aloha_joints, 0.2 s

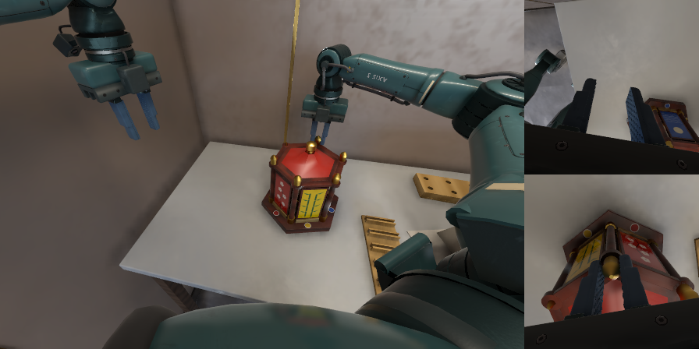R joints 97 66 -93 85 -88 95 -113, 482 -425 200, -1 -1 -100, -74 -68 1, 19. L joints 116 4 -101 60 116 -96 86, 521 4 331, 0 1 -100, 53 -85 -1, 34. Torso joints 375. Base. Head -28 43. Camera 103 -39 528, 65 -34 -68, -46 -89 0
[2.021, 0.073, -1.766, 1.040, 2.028, -1.677, 1.504, 0.31, 1.694, 1.146, -1.618, 1.481, -1.529, 1.654, -1.980, 0.17, 0.375, 0.000, 0.000, 0.000, -0.482, 0.742]

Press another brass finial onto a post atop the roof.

[2.020, 0.072, -1.766, 1.038, 2.028, -1.677, 1.504, 0.31, 1.687, 1.146, -1.620, 1.481, -1.531, 1.646, -1.980, 0.00, 0.375, 0.000, 0.000, 0.000, -0.481, 0.742]
